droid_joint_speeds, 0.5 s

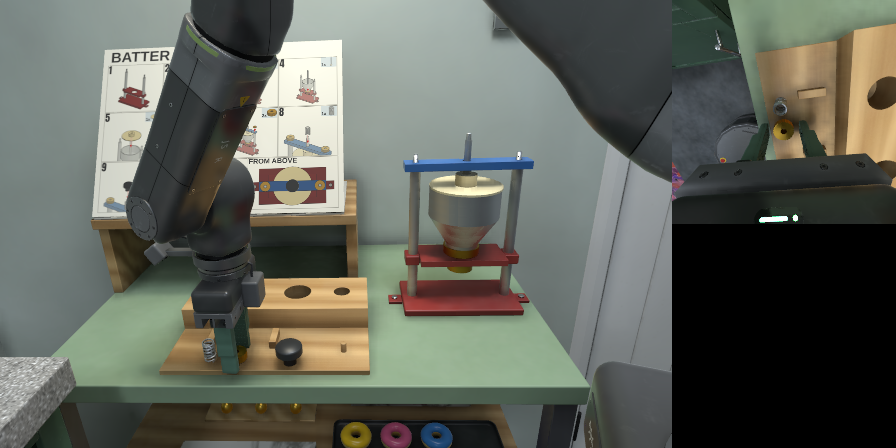R joints 7 61 82 0 37 -26, 578 -133 23, 0 0 -100, 31 -95 0, 42. Torso joints 516. Camera 246 261 392, 38 -85 -36, -92 -40 -4

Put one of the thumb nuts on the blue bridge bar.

[0.00, -0.03, 0.01, 0.00, 0.02, -0.03, 0.84, 0.000]
